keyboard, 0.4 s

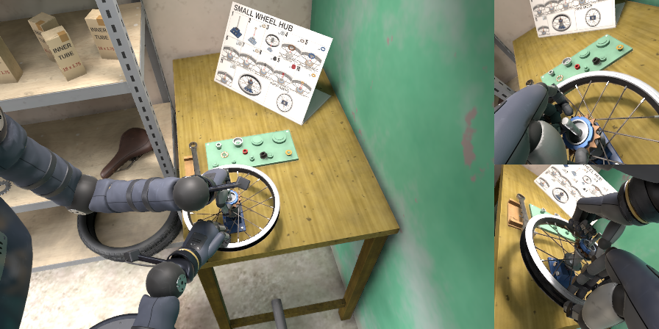R -143 818 432, 13 94 31, 36 -34 87, 9, tips 15 34 124, 20 57 126, 4 58 125, -13 60 122, -28 54 109. L -96 801 545, 23 97 2, 3 2 -100, 30, tips 16 -16 107, 16 -78 108, 6 -44 74, -10 -40 66, -21 -39 59. Base. Camera 897, -5 77 63, 100 6 0

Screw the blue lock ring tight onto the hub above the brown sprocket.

R> x9 thumb -2 -1 0 L> d1 f1
